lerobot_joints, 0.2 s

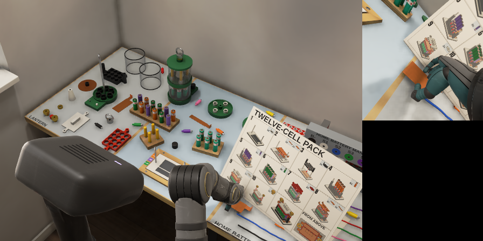R joints -27 41 -25 112 15 -3 15, 533 13 830, -1 1 -100, 95 -30 -1, 22, tips 14 15 91, 14 63 92, 5 37 57. Torso joints 566. Base. Camera -320 -98 2029, 68 24 -69, 34 -94 0
{"j1.pos": -27.3, "j2.pos": 41.4, "j3.pos": -25.1, "j4.pos": 112.2, "j5.pos": 14.8, "j6.pos": -3.5, "j7.pos": 15.2, "grip.pos": 28, "thumb_x.pos": 14.1, "thumb_y.pos": 14.9, "thumb_z.pos": 90.7, "index_x.pos": 13.7, "index_y.pos": 62.7, "index_z.pos": 91.6, "middle_x.pos": 5.4, "middle_y.pos": 36.8, "middle_z.pos": 57.1, "t1.pos": 566.4, "forward.pos": 0.0, "left.pos": 0.0, "turn_left.pos": 0.0}

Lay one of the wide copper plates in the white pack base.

{"j1.pos": -28.2, "j2.pos": 39.6, "j3.pos": -26.4, "j4.pos": 112.6, "j5.pos": 14.7, "j6.pos": -1.9, "j7.pos": 14.9, "grip.pos": 10, "thumb_x.pos": 14.1, "thumb_y.pos": 21.9, "thumb_z.pos": 89.7, "index_x.pos": 14.7, "index_y.pos": 54.7, "index_z.pos": 89.6, "middle_x.pos": 5.4, "middle_y.pos": 36.8, "middle_z.pos": 55.6, "t1.pos": 566.4, "forward.pos": 0.1, "left.pos": -0.2, "turn_left.pos": 0.0}
